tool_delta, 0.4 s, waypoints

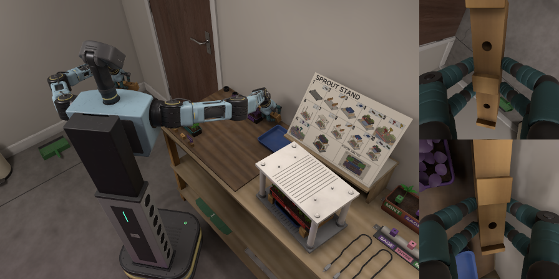R 237 1201 1380, 38 88 28, 71 -47 53, 24, tips 19 -20 130, 19 20 130, -19 20 130, -19 -20 130. L -628 1097 1652, 10 93 35, -27 37 -89, 24, tips 19 20 130, 19 -20 130, -19 -20 130, -19 20 131. Base. Camera 1254, -7 70 71, 100 10 0

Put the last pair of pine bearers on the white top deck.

R515514420504505486485t500528486i500460475m500460475r500540474 L574541430492516553485t499473487i499540475m499541474r499458470 B500500500
